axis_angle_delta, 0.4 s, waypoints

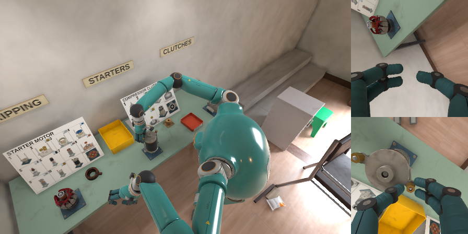R 498 48 194, 0 0 -100, -5 100 0, 16, tips 0 -17 146, 12 16 146, -12 16 146. L 425 432 242, 54 27 -79, -76 -25 -60, 20, tips 0 19 130, 12 -18 131, -12 -18 131. Base. Camera 100 606 1087, 22 -65 -73, -95 -32 0

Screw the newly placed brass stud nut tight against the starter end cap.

right position: 0.2 0.1 0.2; rotation: 0.00 0.00 1.00 39.8; gripper: 1.7; thumb: 0.0 0.0 0.0; index: 0.0 0.0 0.1; middle: 0.0 0.0 0.0
left position: 0.0 0.0 0.0; rotation: -0.94 -0.33 0.04 0.4; thumb: 0.0 0.0 0.0; index: 0.0 -0.1 0.0; middle: 0.0 0.0 0.0
base: 0.0 0.0 0.0
